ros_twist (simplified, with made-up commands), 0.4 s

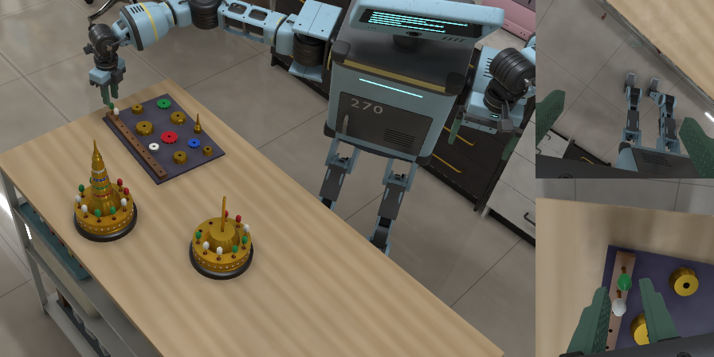R 230 -805 94, 0 0 -100, -99 15 0, 29. L 364 234 427, 0 0 -100, 0 -100 0, 110. Base. Camera 1525 57 1356, -67 -17 -72, -34 94 9

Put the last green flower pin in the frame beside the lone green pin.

right_twist: {linear: {x: 0.000, y: 0.000, z: -0.061}, angular: {x: 0.00, y: 0.00, z: 0.00}}
right_gripper: {position: 0.029}
left_twist: {linear: {x: 0.000, y: 0.000, z: 0.000}, angular: {x: 0.00, y: 0.00, z: 0.00}}
left_gripper: {position: 0.110}
cmd_vel: {linear: {x: 0.000, y: 0.000}, angular: {z: 0.000}}
